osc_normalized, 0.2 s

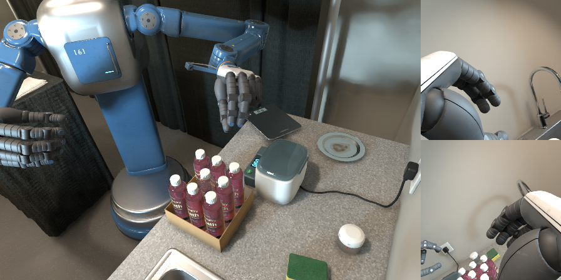R 738 10 389, -16 93 -32, 96 23 17, 84, tips 21 14 177, 30 119 178, 6 119 178, -18 120 173, -39 123 155. L 762 435 318, 76 -21 -62, -65 -24 -72, 42, tips 21 -35 176, 34 -98 178, 9 -99 177, -14 -57 93, -30 -55 85. Camera 1330 310 749, -76 9 -64, 19 98 -10

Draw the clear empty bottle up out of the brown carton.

[0.001, -0.001, 0.000, 0.000, 0.000, 0.000, -0.23, 0.000, 0.000, 0.000, 0.000, 0.000, 0.000, 0.000, 0.000, 0.000, 0.000, 0.000, 0.000, 0.000, 0.000, 0.000, 0.020, -0.046, -0.016, 0.094, 0.121, -0.029, 0.34, 0.002, -0.006, 0.002, 0.000, 0.000, 0.000, 0.000, 0.000, 0.000, 0.000, 0.000, 0.000, 0.000, 0.000, 0.000]
